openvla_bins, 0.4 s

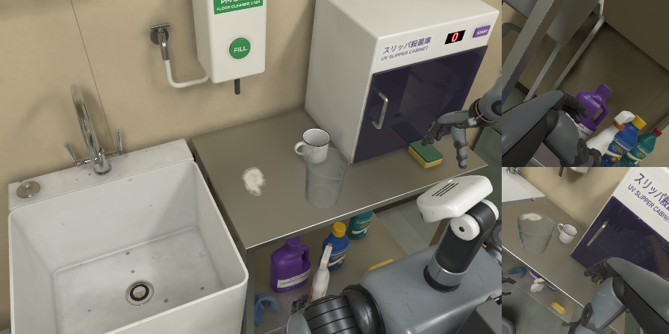R 490 -40 1108, 4 81 58, -40 -52 76, 96, tips 17 -13 122, 29 106 123, 6 107 125, -18 107 121. L 217 480 1513, 57 -38 73, 81 44 -40, 58, tips 17 -9 123, 27 -84 125, 6 -84 124, -16 -84 121. Camera 1831, 0 -71 -70

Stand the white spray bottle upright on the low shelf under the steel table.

done
